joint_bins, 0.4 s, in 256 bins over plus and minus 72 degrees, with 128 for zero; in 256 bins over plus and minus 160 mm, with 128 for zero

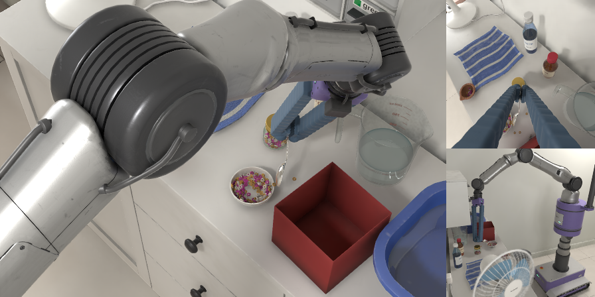R joints 4 61 66 33 50 -65, 983 104 98, 16 40 -90, 66 -72 -21, 0. Torso joints 237. Camera 293 -381 1191, 42 40 -81, 68 -74 -1

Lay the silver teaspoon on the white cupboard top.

127 127 131 129 126 127 0 128
